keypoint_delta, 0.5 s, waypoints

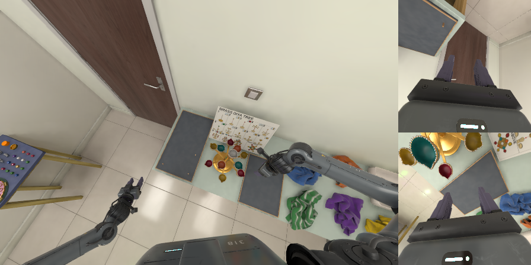R 348 773 80, 0 100 0, 73 0 68, 62. L -370 838 20, -7 74 67, -100 0 -10, 47. Base. Head -6 69. Camera 1054, 0 93 36, 100 0 0

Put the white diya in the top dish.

done
